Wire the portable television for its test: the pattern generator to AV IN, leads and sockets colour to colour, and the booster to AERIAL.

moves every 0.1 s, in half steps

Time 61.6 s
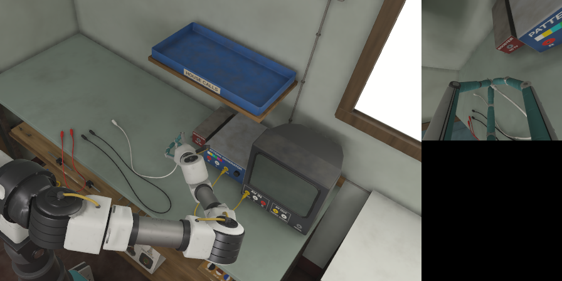C548 R494794507478552583490583445007t500492698i510503699m489504699e524720369

R593498407501532511500
R593498407501532511500
R596496408501532511500
R594496409503534510500
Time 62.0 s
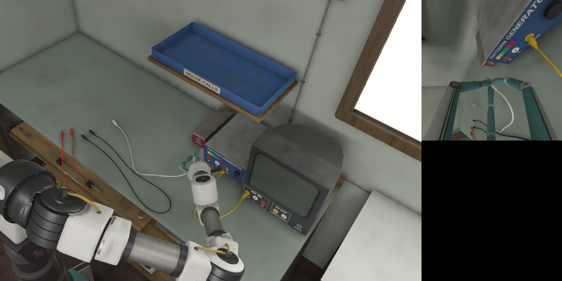C548 R512794491492551586474582449007t500492698i510503699m489504699e522722348

R594496409503534510500
R593498410502534508500
R595498411502534508500
R594502412503534510500
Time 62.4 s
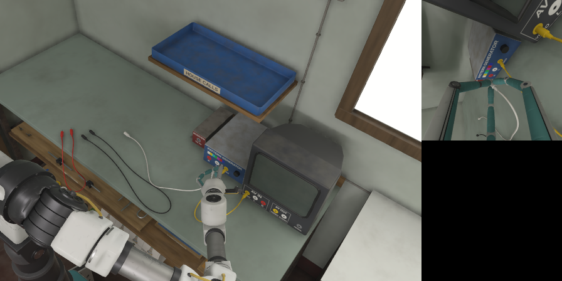C548 R530794475507549587459581457007t500492698i510503699m489504699e517724331

R594510412503534510500
R594518412500534509500
R593530414498534510500
R589538421497532511500
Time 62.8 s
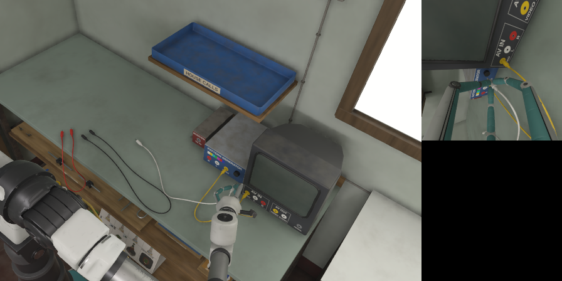C548 R548798459521550584446578467007t500492698i510503699m489504699e511726319

R582546432496528509500
R570546449496524509500
R550544475497516506500
R531536499
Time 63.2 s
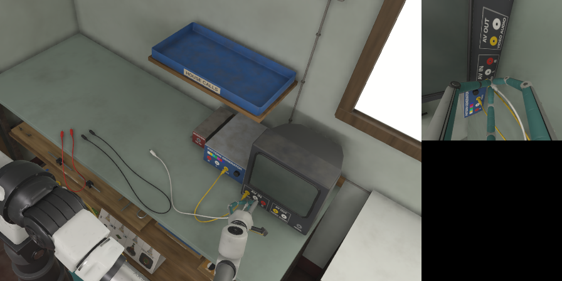C548 R561807450528554580438574472007t500492698i510503699m489504699e508730317

R514522509
hold
hold
hold
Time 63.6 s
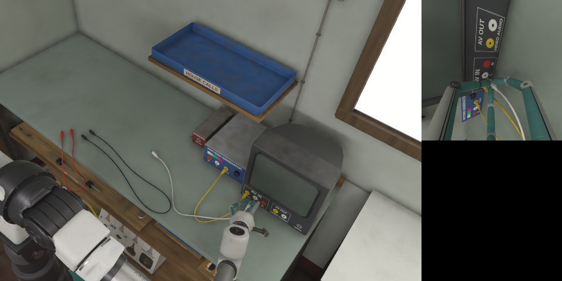C548 R562809451529554579438574473007t500492698i510503699m489504699e508733319

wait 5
R502496504
R506496508501498497500t500503499i491496497m510497497
R510494510
R509494509502496499500i490496497
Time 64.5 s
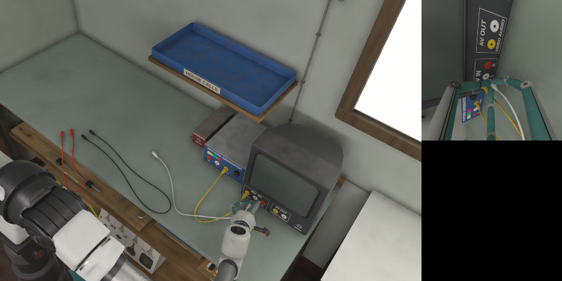C548 R564809452529553580439574472007t500492697i510503699m489503699e508733320

R505496509
R501498506i490497497
R499500507m510497496
R498498508
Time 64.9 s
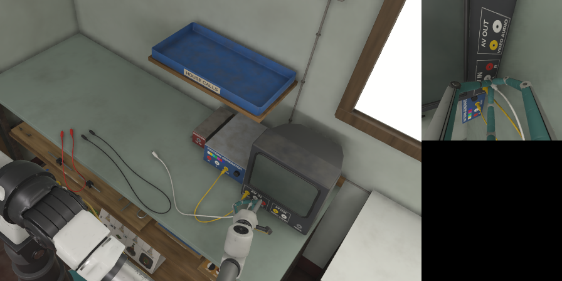C548 R565809454528553580439574472006t500493697i510502699m489504699e508734321

R499498507
R501496506i490498497
hold
R501496506501500502500
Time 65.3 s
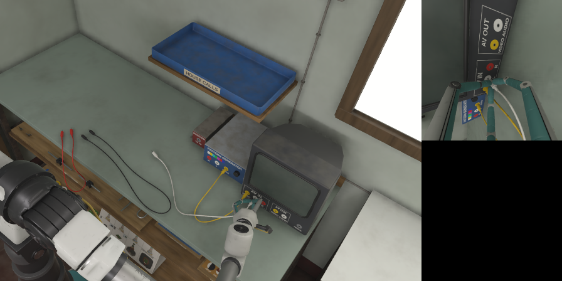C548 R565809455528553580439574472006t500493697i510503699m489504699e509734322

R505498504508500511500
R505500502518500525500
R506502499524500533500t500501500m509497497e471554504
R505502497525500530500t500502500i491497497m509497498
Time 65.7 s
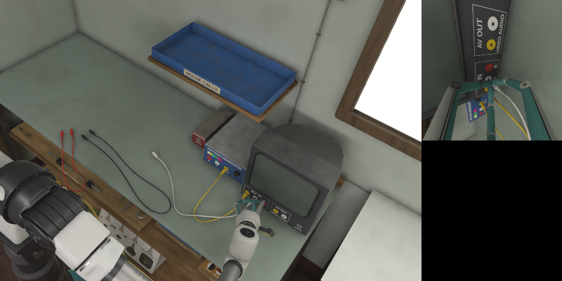C548 R565810455521549584431569478002t500495697i508503698m491503698e506740323

R503498501510500510500
R496496505491502487500t500503499i493497497m507497498
R495488507478502471500t500497502i501501502m499502502
R492490506475500466500t500500502i499500502m501500502
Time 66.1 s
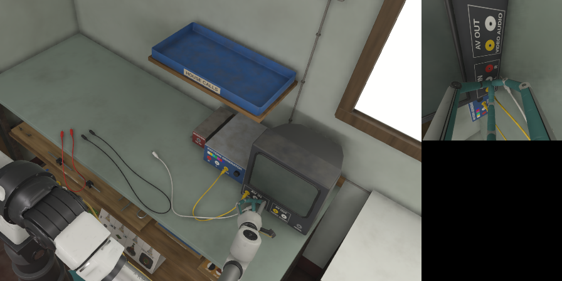C548 R566810456523549584432569478000t500494698i506503698m494503698e506739323

R495492503482500475500m502500501
Rt500504500i496498500m504498500
Rt500501500i497498499m503499499
Rt500504498i493496497m507496497
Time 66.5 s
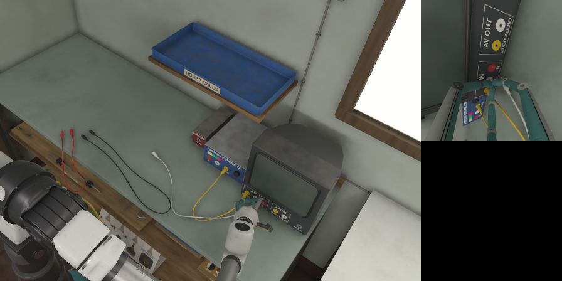C548 R566809456528553580439574472000t500494699i505503700m495503700e509734324

Rt500505498i493496497m507496497
R494494492t500503499i495497498m505498498
R487492480t500497500i502501499m498501499
R481492469498500496500t500491500i508505499m492505499
R476492467493498490500t500490500i510506500m490506500
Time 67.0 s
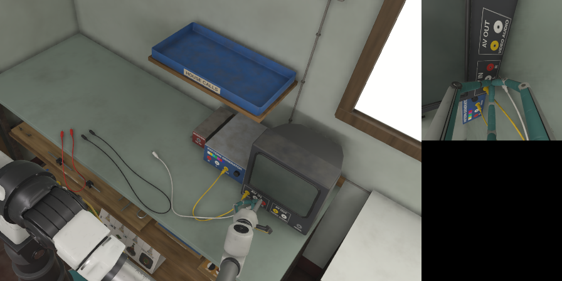C548 R564809453528553580440575472005t500490699i508504699m493504699e508733321

R473494471489496483500
R472494477483492477500t500497500
R468498478480490475500
R470496477476490472500
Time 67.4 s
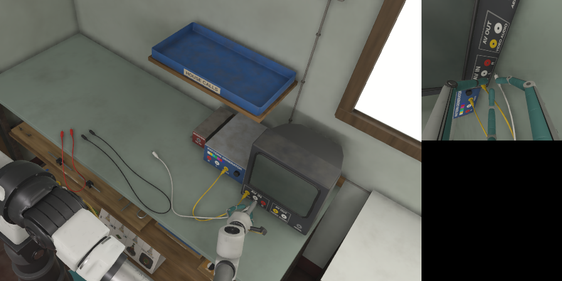C548 R560809448532556576450578463022t500483699i515509700m485509699e510726318

R471498479476490472500
R474496480478490475500
R477498483481492481500
R482498487484494486500
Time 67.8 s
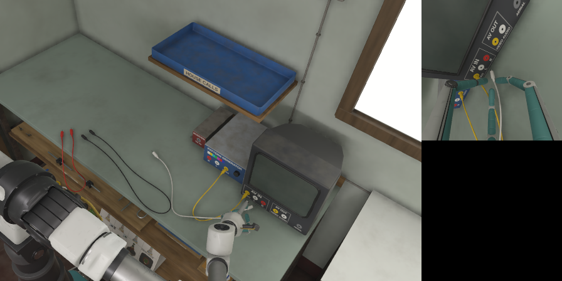C548 R556809444537561570465579450022t500483699i515509700m485509699e513717318

R486498491489496492500
R494496497495498496500
R496496497
R497496499499500498500
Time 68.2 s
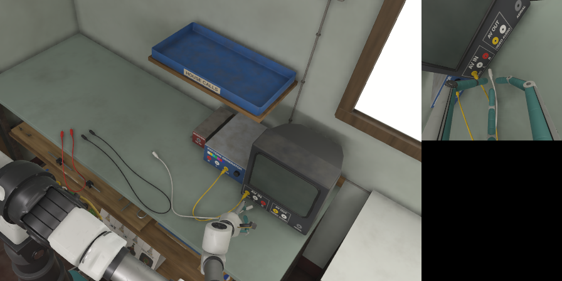C548 R555809443538563568469578445022t500483699i515509700m485509699e514716318

hold
hold
hold
R507500512
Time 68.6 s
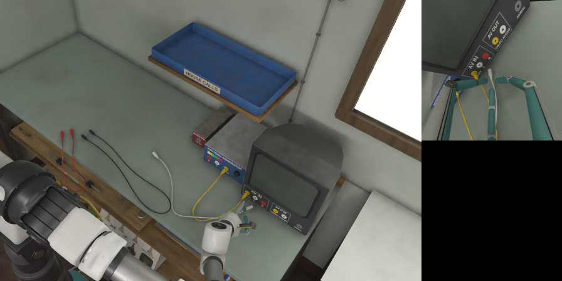C548 R555809443538563568469578445022t500483699i515509700m485509699e514715318

R516504526
R528508540
R534512547500498500500
R534514547
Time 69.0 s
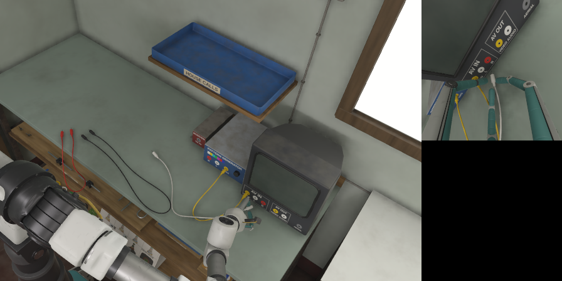C548 R560812449538563568469578445022t500483699i515509700m485509699e515720323

R526518541
R517520527
R508520514
R501518506
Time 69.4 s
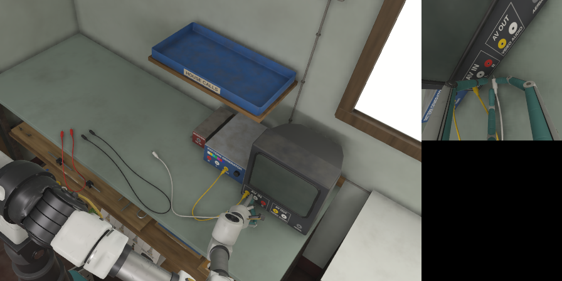C548 R564816454537563568470578445022t500483699i515509700m485509699e515726328

R498516501
R497510499i500501500
R497508499
Ri500504501m500504501
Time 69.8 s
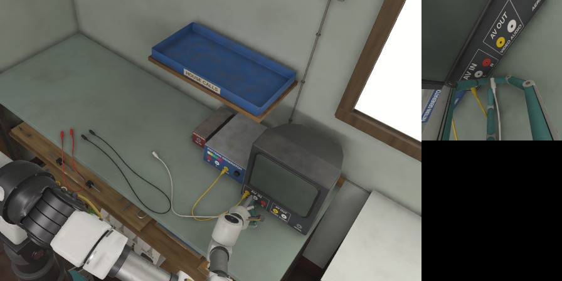C548 R564817454538563568470578445019t500483699i515505698m485505698e515727328

Rt500502500i498503501m501503501
Rt500504500i496502501m503502501
Rt500504500i496502501
Rt500503499i495501499m505501499
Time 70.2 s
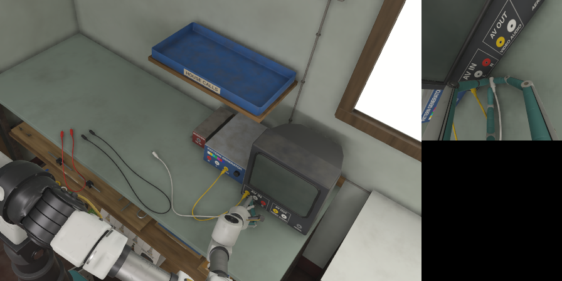C548 R564817454538563568470578445014t500487699i513503699m487504699e515728328

Rt500506498i490498497m509499498
Rt500506498m510498498
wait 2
R497500499
R497494499
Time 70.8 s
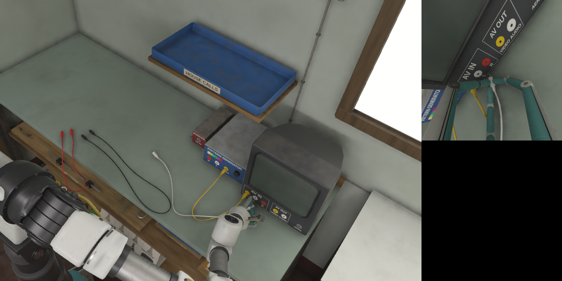C548 R563817454538563568470578445009t500490698i511502698m489502699e515728329

R497488499i491499498
R497478499
R497470499t500501500i494500498m506500498
R496458497i493499498
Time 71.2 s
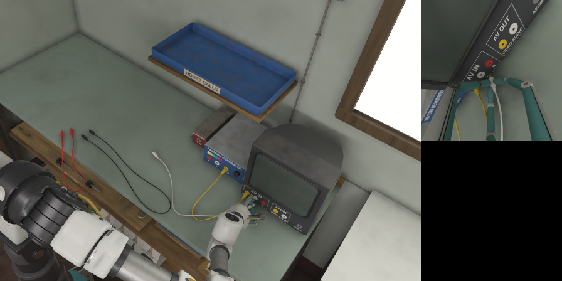C548 R563814454538563568470578445009t500491698i511504699m489504699e515725328

R495454496
R495452496
R495458496
R496472497
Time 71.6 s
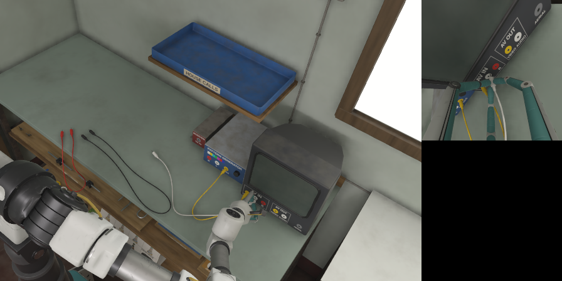C548 R563807453538563568470578445009t500491698i511504699m489504699e516720326

hold
Rm507499498
Rt500501500
hold
Ri492498498
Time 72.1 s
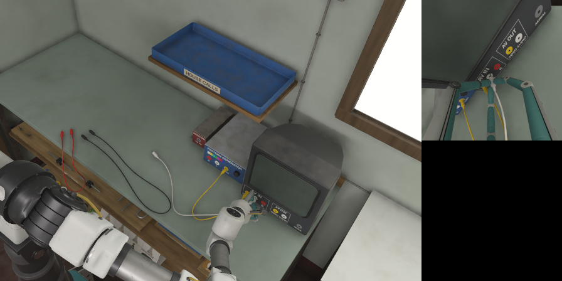C548 R563806453538563568470578445008t500492698i511504699m489504699e517719325

Rm507498498
R498498496502498499500
R502500490502492499500
R508504480504482498500m508498498
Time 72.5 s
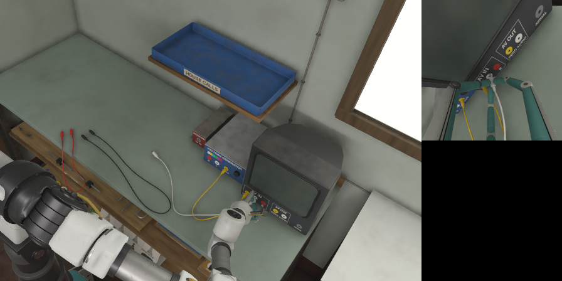C548 R563806452536562569471578445008t500492698i511504699m489504699e516719325

R510508472505474497500t500502499
R512514462505468497500i491498497
R512518455506464499500
R516518453508464498500t500501500i491497497
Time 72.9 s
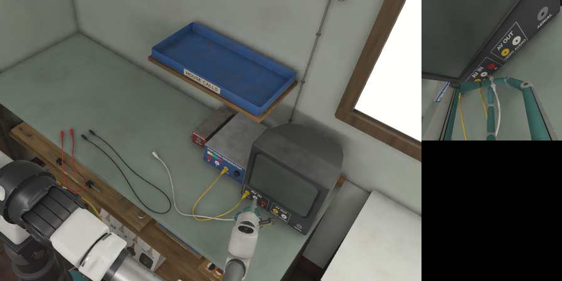C548 R565809447522559577483580443008t500492697i511504699m489504699e513722320

R514520458508468498500m509498497
R510522472508476498500
R504524491
R497526504
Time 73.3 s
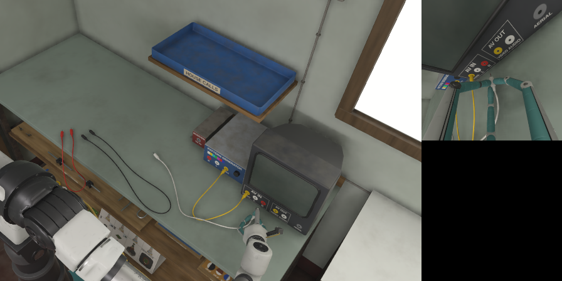C548 R566814442512556582491583444008t500492698i511504699m489504699e508731318

R496522509
R497516506t500501500i495498499m505499499
Rt500501500i499500500m501500500
Rt500499500i501500500m499500500
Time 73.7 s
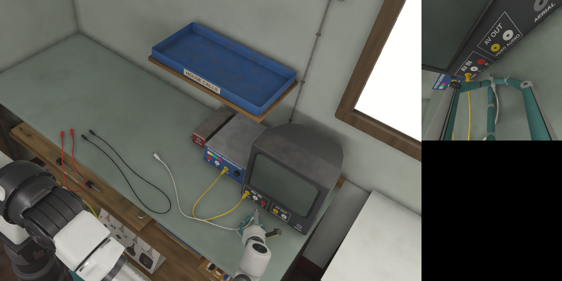C548 R566817443512556582491583445009t500492698i512504699m488504700e507735320

Rt500498500i501501500m499501500
Rt500497500i502502500m498501500
Rt500497500i502502500m498502500
Rt500497500i503503500m497503500
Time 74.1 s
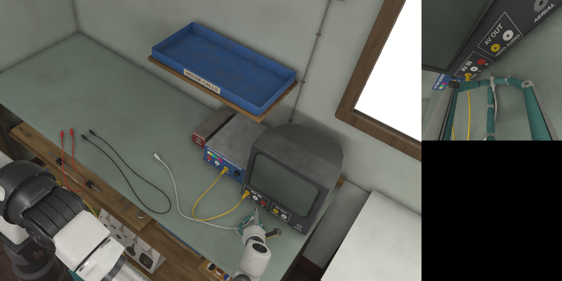C548 R566817443512556582492583445014t500488698i513504699m486504699e507735320

Ri503503500
Ri503503500m497503500
Ri503503500
R497494499
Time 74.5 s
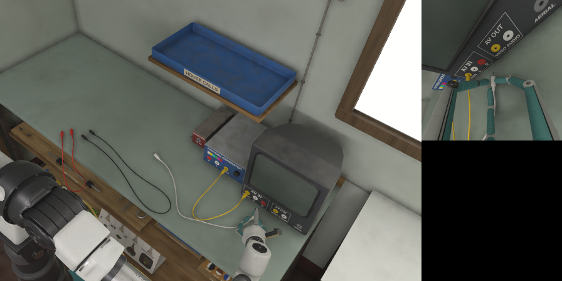C548 R566817443512556582492583445017t500487698i515506698m484505699e507735320

R494482494
R492474489497504499500i502503501
R485470485497512499500t500499500i500501501m501501500
R479476486496524500500t500498500i498500500
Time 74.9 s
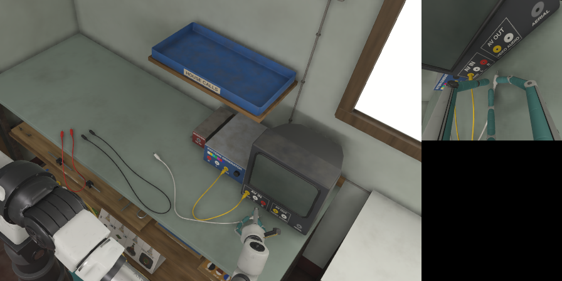C548 R565813441516557581489582444021t500486698i517508699m484508699e507731317

R474482485496534502500t500497501i498500500
R468484483496540502500t500497501
R466486482495544503500m501501500
R466484482494546501500
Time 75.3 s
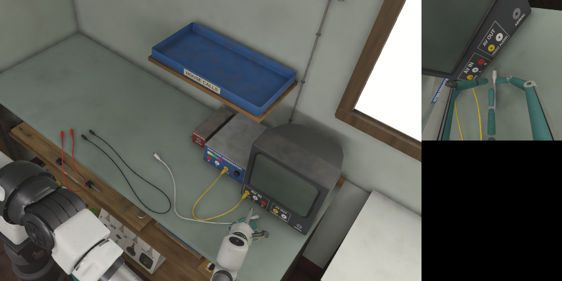C548 R561811438534560573474580446022t500483699i515508699m485509699e506725312

R469486485494544501500
R472488485495538503500
R478490489496532502500
R484492491496522502500
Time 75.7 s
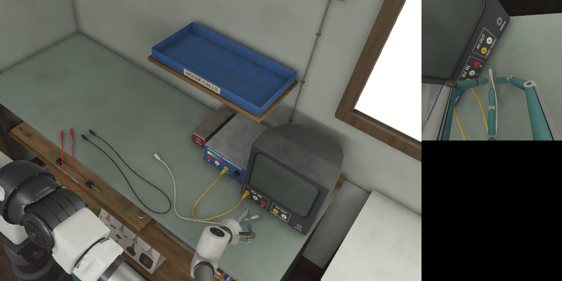C548 R558810435548562562461578451022t500483699i515508699m485509699e508722311

R488494495498512501500
hold
R497498499500502500500
hold
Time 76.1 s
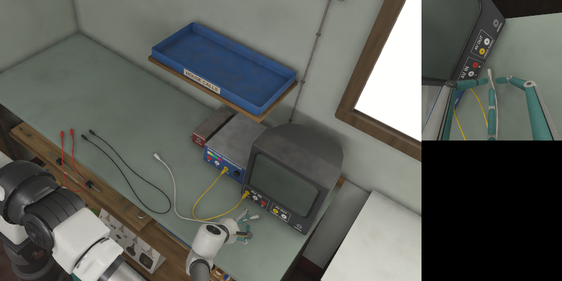C548 R557809434550563559459578452022t500483699i515508699m485509699e508722312

hold
hold
R501498506500508500500
R504498512500514500500
R509500520500524500500
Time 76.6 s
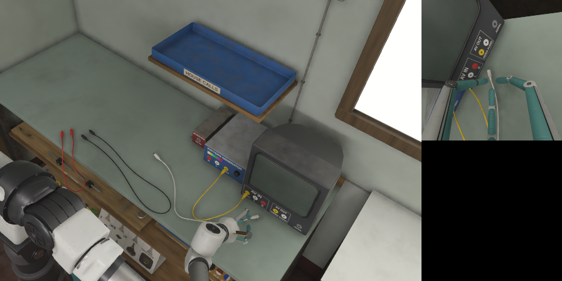C548 R558810435552563558457578454022t500483699i515508699m485509699e507725313

R511502526499532498500e483580532
R514504531499538498500e477600546
R516506534499542498500e476606561
R519504535500544500500
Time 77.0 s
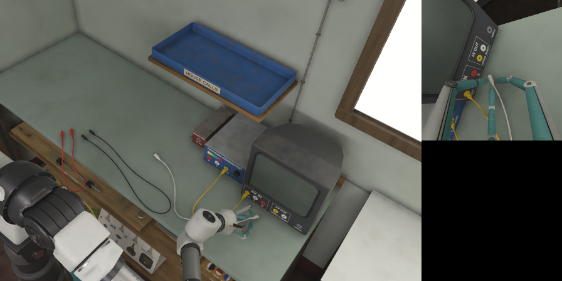C548 R562811439563563545449578463022t500483699i515508699m485509699e504740320

R517504536500544500500
R516508530500538500500
R516512526499530498500
R514516518
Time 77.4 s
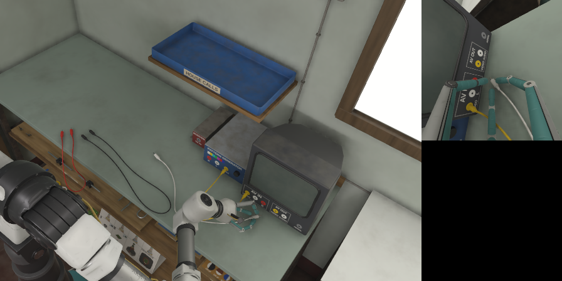C548 R566813443572563529441578477022t500483699i515508699m485509699e500755334

R510522510500508500500
R505522502
R502520499
R497512499
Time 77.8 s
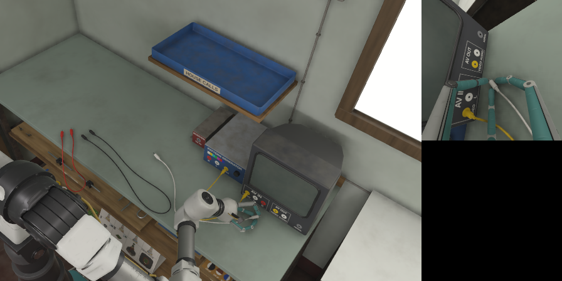C548 R568816445573563526441578479020t500483699i515507699m485507699e499758337

Ri500502501m500502501
hold
Rt500502500i498503501m501503501
Rt500504500i496502501m503501501
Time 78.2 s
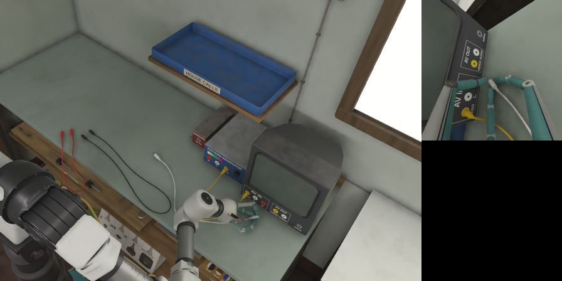C548 R567817445573563526441578479017t500484699i514504699m487505698e499758338

Ri496502501
Rt500503499i494501499m505500499
Rt500506498i491498497m509498498
Ri491498497
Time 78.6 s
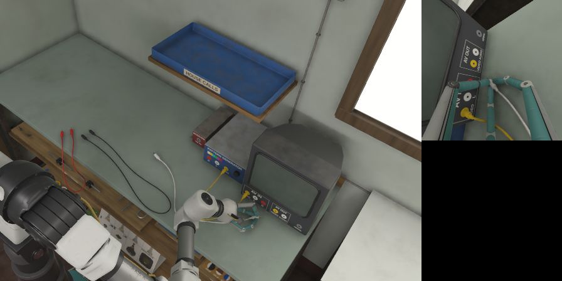C548 R568817445573563526441578479009t500489698i511502698m490503698e499758338

hold
R499494498
R499488498t500504499
R499478498
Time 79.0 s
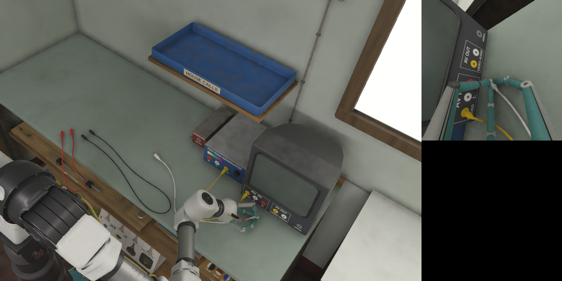C548 R568817444573563526440577479007t500491698i511503698m490503699e499758337

R497470499i491498498
R496460500
R493454499m508497497
R492452498
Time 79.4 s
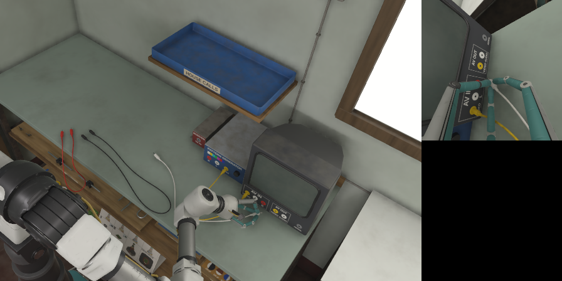C548 R567810444573563526440578479007t500492698i510503699m489503699e500756336

R492458498
R495472498
hold
Rm509498497
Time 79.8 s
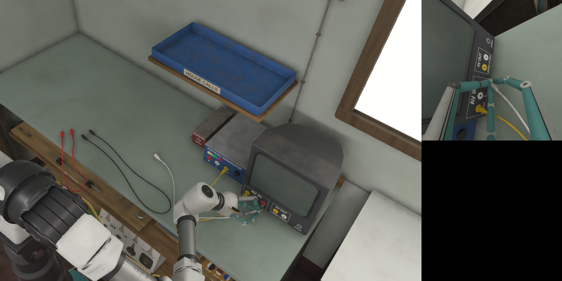C548 R567806444573563526440577479007t500492698i510503699m490503699e502754336

hold
hold
R496498502504494498500
R494498501509488500500
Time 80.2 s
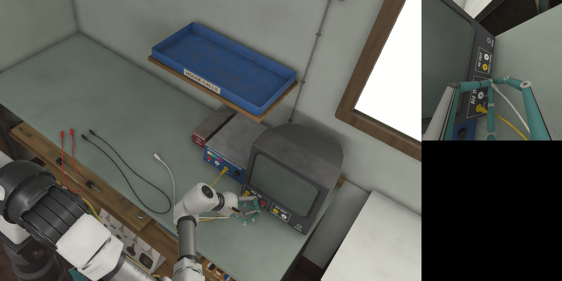C548 R567806445573563528441578478007t500492698i511503699m490504699e502754335

R494500501514480501500
R493502499517474502500
R492504502521468505500
R490502503522464507500m508497497
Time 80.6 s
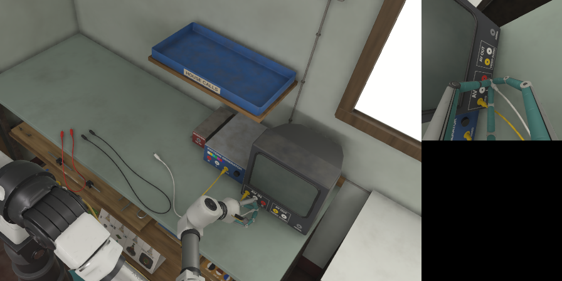C548 R565807446565560546443579478007t500492698i511503699m490504699e502748326

R491502505524460510500
R494504506524460510500
R496508509523460513500
R497508511522462516500
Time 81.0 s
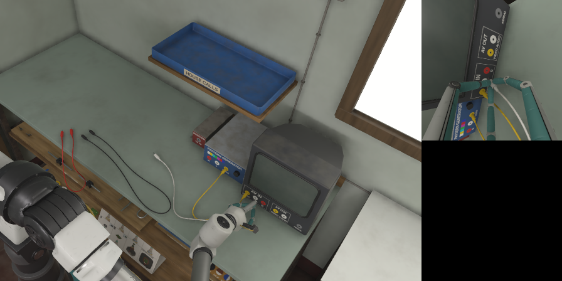C548 R564808449548556568443579475007t500492698i510503699m490503699e503740318

R499506512517464516500
R498506510515466515500
R498504510511472512500
R497504506510480510500
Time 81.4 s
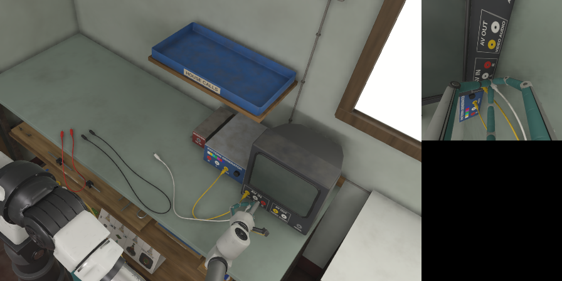C548 R563809451529553580442576471007t500492698i510503699m490503699e505735318

R497498504506488506500
hold
hold
hold
hold
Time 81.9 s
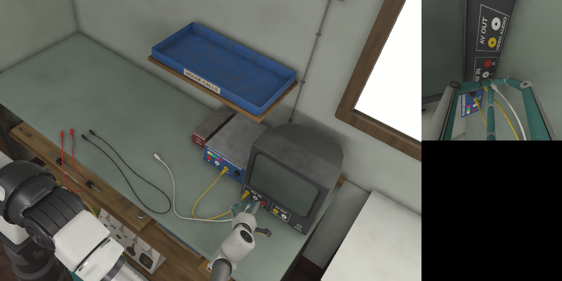C548 R562809452525552582441575470007t500492698i510503699m490503699e507734318

R502496504t500503499i490497497m509497497
R506494508i489497496m510497496
R510494510
R509494509t500503499
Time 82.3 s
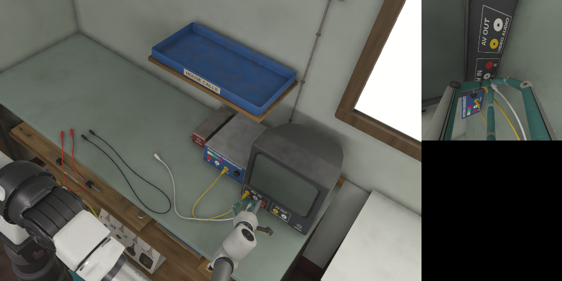C548 R564809453525552582441575470006t500492697i510503699m490503698e508734320

R506496508m510497497
R501498506
R499498507
R497500506
